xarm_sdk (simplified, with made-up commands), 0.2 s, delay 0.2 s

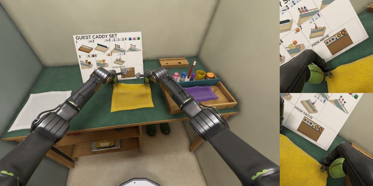R 696 -39 35, 14 16 -98, 98 12 16, 1, tips 15 35 125, 20 51 126, 4 51 126, -13 46 122, -28 49 109. L 695 153 36, 15 -12 -98, -98 -13 -14, 1, tips 16 -38 126, 22 -54 127, 4 -53 126, -13 -47 122, -27 -49 109. Base. Head 0 48. Camera 103 1 600, 67 0 -75, 0 -100 0
right.set_servo_cartesian([696.1, -38.7, 35.4, 170.9, -7.9, 98.4])
right.set_gripper_position(6)
right.move_thumb(14.7, 35.1, 125.4)
right.move_index(20.4, 50.9, 125.8)
right.move_middle(3.7, 50.7, 126.4)
right.move_ring(-12.5, 46.5, 121.8)
right.move_little(-27.8, 49.3, 109.2)
left.set_servo_cartesian([695.2, 153.4, 36.1, -172.1, -7.7, -83.6])
left.set_gripper_position(7)
left.move_thumb(15.8, -37.5, 125.8)
left.move_index(22.2, -53.7, 126.7)
left.move_middle(4.5, -52.9, 126.0)
left.move_ring(-12.5, -47.0, 121.9)
left.move_little(-27.2, -48.7, 109.5)
base.move(0.0, 0.0, 0.0)
head.move(0.0, 48.1)

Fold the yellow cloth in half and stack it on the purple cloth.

right.set_servo_cartesian([696.3, -38.7, 35.6, 170.9, -7.9, 98.4])
right.set_gripper_position(77)
right.move_thumb(14.8, 31.4, 124.3)
right.move_index(20.6, 62.5, 126.0)
right.move_middle(3.6, 63.1, 125.3)
right.move_ring(-12.5, 62.7, 121.7)
right.move_little(-28.8, 65.9, 110.2)
left.set_servo_cartesian([695.3, 153.4, 36.2, -172.1, -7.7, -83.6])
left.set_gripper_position(73)
left.move_thumb(14.7, -31.6, 124.7)
left.move_index(21.0, -63.0, 126.7)
left.move_middle(4.4, -62.2, 125.9)
left.move_ring(-13.5, -65.6, 123.8)
left.move_little(-28.3, -64.2, 110.4)
base.move(0.0, -0.2, 0.0)
